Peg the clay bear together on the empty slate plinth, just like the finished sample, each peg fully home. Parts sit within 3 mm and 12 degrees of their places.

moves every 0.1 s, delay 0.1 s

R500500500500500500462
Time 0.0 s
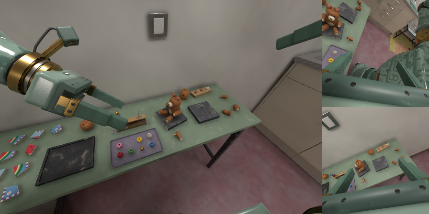C545 R571521318484563576599506516110e632535266 L478548294579561501533458416110e383557265 E486545

R503505506500499500500
R509514517500497500500
R515525529501494500500
R519533537501492499500
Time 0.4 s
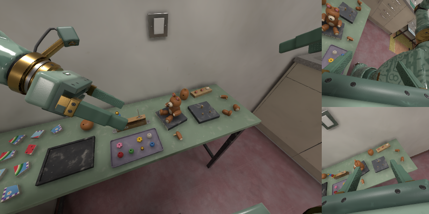C545 R573525323481563575598506519072e632540268 L478548294579561501533458416110e383557266 E486545

R521538539501491499500
R522540539502491499500 L500499499
R522542537502490499500
R522543536501489499500
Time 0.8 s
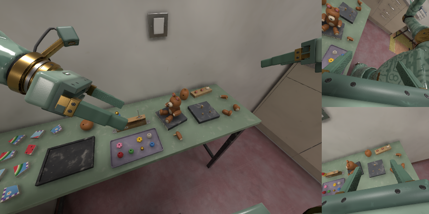C545 R582542339471562573594505533072e627565271 L478548294579561501533458416110e383557266 E486545

R522545534502489499500
R522546533502489499500
R521548531502488499500
R521548530502487499500
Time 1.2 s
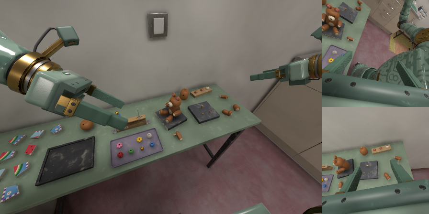C545 R590561354459561568587504549072e621579268 L478548294579561501533458416110e383557266 E486545

R522549528502487500500e491512503
R522550526502487500500e492507508
R520551524502487500500e494502511
R519552522502487500500e495498514
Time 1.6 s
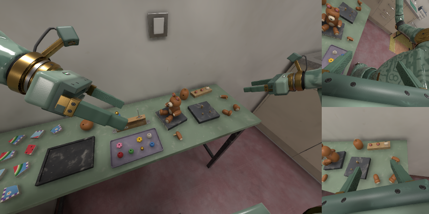C545 R599583365446559560576503565072e618584269 L478548294579561501533458416110e383557265 E486545

R518553518502487499500e494496518
R517553513503488499500
R514547508502490500500
R510536504501492500500
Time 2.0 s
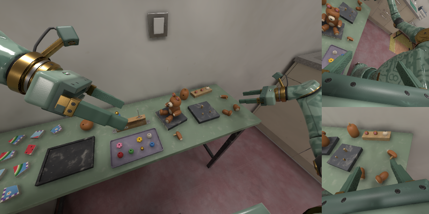C545 R606608372434557549560501580072e614582278 L478548294579561501533458416110e383557265 E486545

R506521502501495499500
R503508500
hold
hold
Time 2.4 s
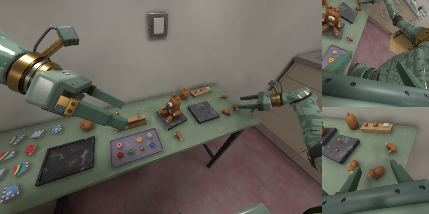C545 R608613372432557547557500582072e614580282 L478548294579561501533458416110e383557266 E486545

hold
hold
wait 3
R497506501
R494514501
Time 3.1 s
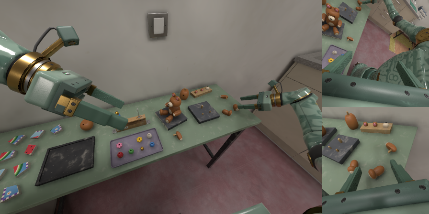C545 R608613372433557547557500582072e614580281 L478548294579561501533457416110e383557266 E486545

R494516502500499500500
R495514502
R496512502
R496511502
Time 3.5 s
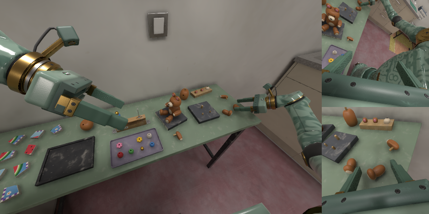C545 R605619373432557546556500583072e611582283 L478548294579561501533457416110e383557265 E486545

R498506501
R499502500
hold
R500500500500500500460
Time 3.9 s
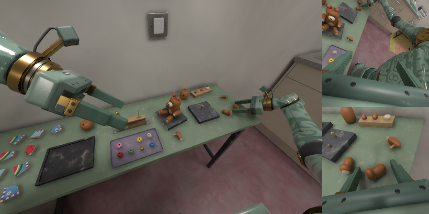C545 R604622374432557546556500583072e610582284 L478548294579561501533457416110e383557265 E486545

R500500500500500500460
R500499500500500500460
R500499499500500500490
R500499499500500500490
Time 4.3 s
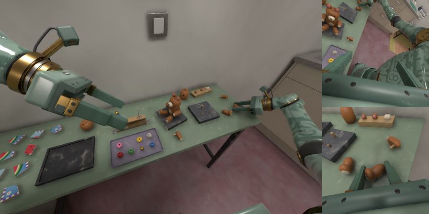C545 R604623374432557546556500583045e610582284 L478548294579561501533457416110e383557266 E486545

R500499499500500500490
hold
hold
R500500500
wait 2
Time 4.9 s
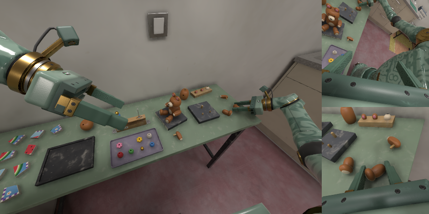C545 R604623374432557546556500583045e610582284 L478548294579561501533457416110e383557266 E486545

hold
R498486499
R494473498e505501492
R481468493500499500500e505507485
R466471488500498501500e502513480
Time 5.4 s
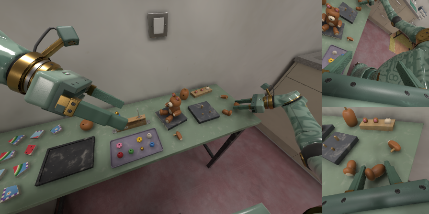C545 R603617374433558546556500583045e611583282 L478548294579561501533457416110e383557265 E486545

R454477484500497501500e498517479
R448483482501496501500e494519482
R446490482501496501490e491520485
R444493482500496501490e488519488
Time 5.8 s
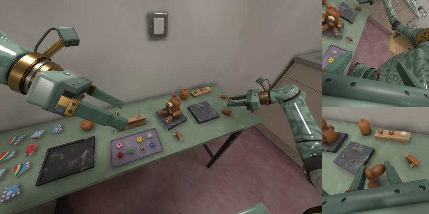C545 R586608368431558544554499584045e611589274 L478548294579561500533457416110e383557266 E486545

R444496482500496501490e486518491
R445498482500496501500e485517493
R451504483500496501500e485516493
R460508486500497501500e485514494
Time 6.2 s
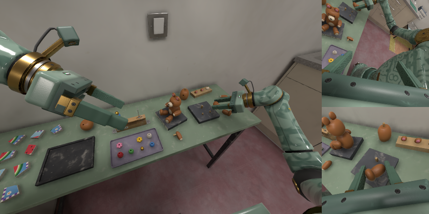C545 R563606360429557541549499587044e605597270 L478548294579561500533457416110e383557266 E486545

R473513491500498501500
R486515495
R495511498
hold
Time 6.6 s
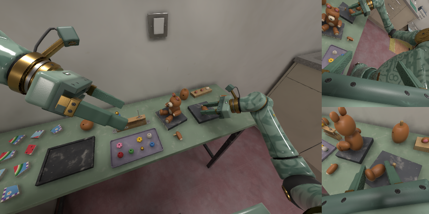C545 R550611356427556539547500588044e600602267 L478548294579561501533458416110e383557266 E486545

hold
hold
R500500500500500499500
R500501500
R500502500499500498500
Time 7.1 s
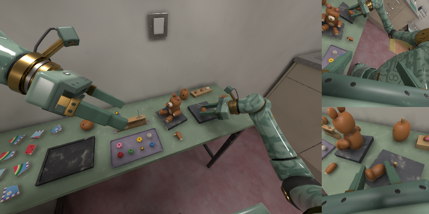C545 R550612356427557538547500588044e600602267 L478548294579561501533458416110e383557266 E486545

R500503500498501497500
R500503500
R500503500499500499500
R501504500499500499500
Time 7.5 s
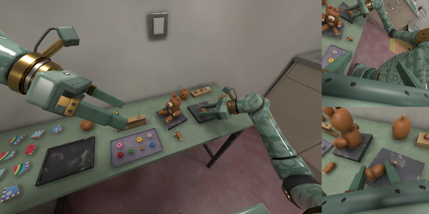C545 R550613356429560538547500588044e600602267 L478548294579561501533457416110e383557265 E486545

R501505500
R500505499
R500506499
R500505500
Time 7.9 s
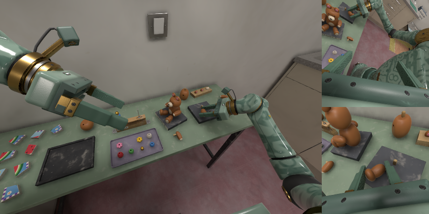C545 R550615356430561538547500588044e600602267 L478548294579561501533458416110e383557266 E486545

R500505500
R500504500
hold
hold
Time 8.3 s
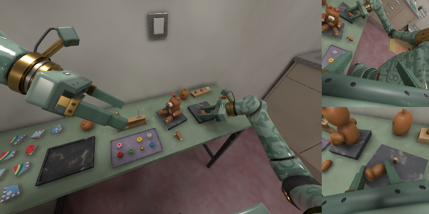C545 R550617356430561538547500588044e600602267 L478548294579561501533458416110e383557266 E486545

R500500500
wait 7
R500500500500500500517
hold
hold
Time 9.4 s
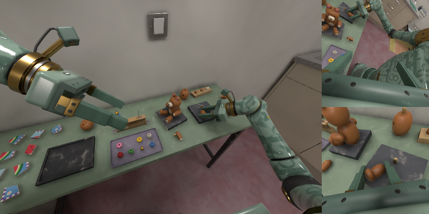C545 R550617356430561537547501588060e600602267 L478548294579561501533458416110e383557266 E486545

hold
R501497499
R504489497
R508480495
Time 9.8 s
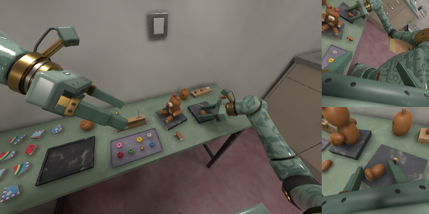C545 R551616356430561537547500588061e600602267 L478548294579561501533457416110e383557265 E486545

R510473493
R509471494
R506474496
R503480498e504495504
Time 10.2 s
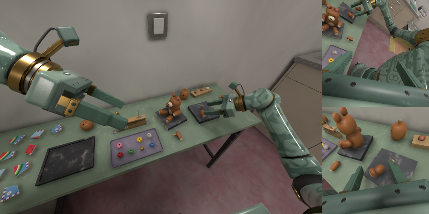C545 R554606354430561538548500588061e605598267 L478548294579561501533458416110e383557266 E486545

R501489499
hold
hold
hold
B500498500
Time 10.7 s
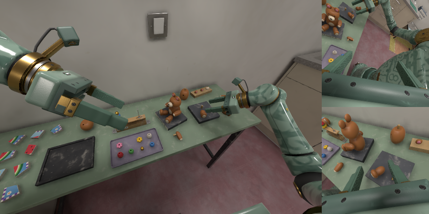C545 R555602354430561537547500588061e606597268 L478548294579561501533457416110e383557266 E486545

B501493501
B502486502
B503479503
B504472503
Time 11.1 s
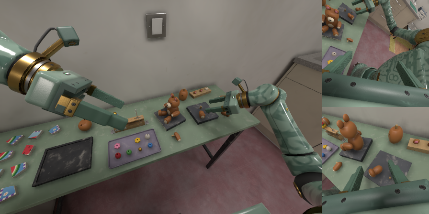C545 R555602354430561537547500588061e606597268 L478548294579561501533458416110e382557265 E486545

B505465504
B506459505
B507454506
B508449507
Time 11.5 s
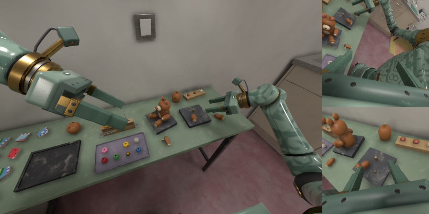C545 R555602354430561537547500588061e604597267 L478548294579561501533458416110e381557265 E486545

B508444508
B509440508
B509437508
B510436508
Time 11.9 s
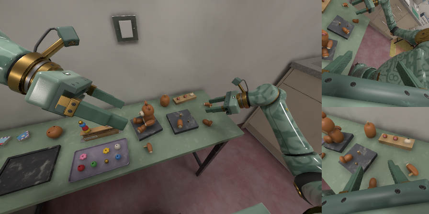C545 R555602354430561537547500588061e603597267 L478548294579561501533458416110e380557265 E486545

B510434508
B510433508
B510432509
B510434509
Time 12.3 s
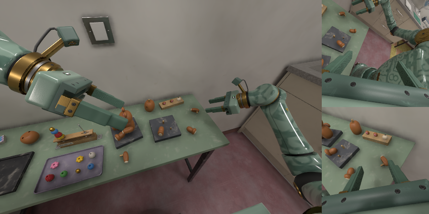C545 R555602354430561537547500588061e603597267 L478548294579561501533457416110e380557265 E486545

B509436508
B509438508
B509441508
B508445507
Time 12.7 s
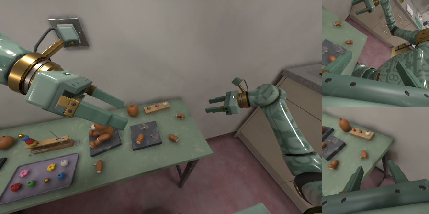C545 R555602354430561537547500588061e603597267 L478548294579561501533458416110e380557265 E486545

R499499499 B507449506
B507454506
B506460505
B505466504
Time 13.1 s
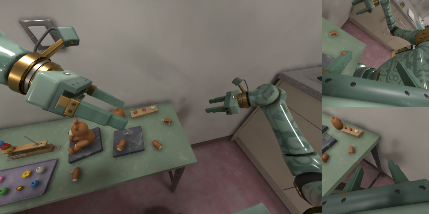C545 R555602354430561537547501588061e604597267 L478548294579561501533458416110e381557265 E486545

B504473503
B503480503
B502487502
hold
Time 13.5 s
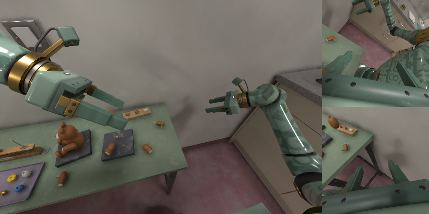C545 R555602354430561537547501588061e605597268 L478548294579561501533457416110e382557265 E486545

hold
hold
hold
hold
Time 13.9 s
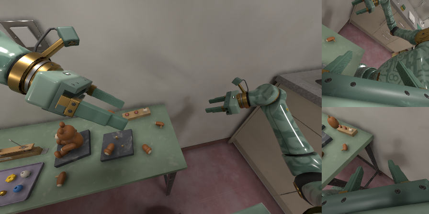C545 R555602354430561537547500588061e607597268 L478548294579561501533458416110e383557266 E486545

hold
hold
E501500
E514500
E541500
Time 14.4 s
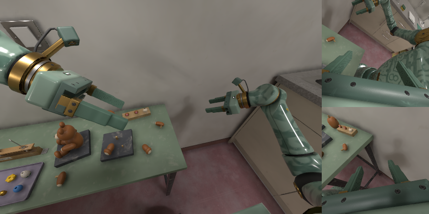C545 R555602354430561538548500588061e606597268 L478548294579561500533457416110e383557266 E486545

E576500
E604500
E618500
E613500
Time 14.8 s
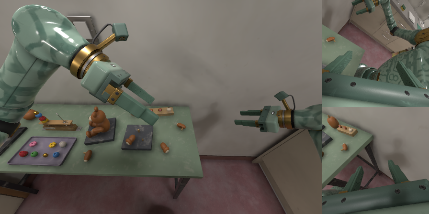C545 R590602330445561557572500569061e612597233 L498548297575561476505457410110e399557300 E504545

E588500
E553500
hold
hold
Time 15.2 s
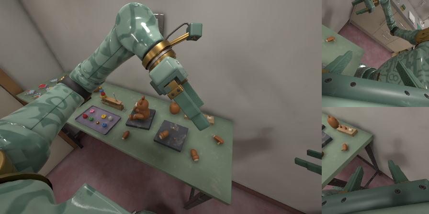C545 R619602291469561573592500539061e605597193 L521548293562561451473457413110e429557330 E525545

hold
hold
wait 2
R480503503500492500512
R460506507500483500500
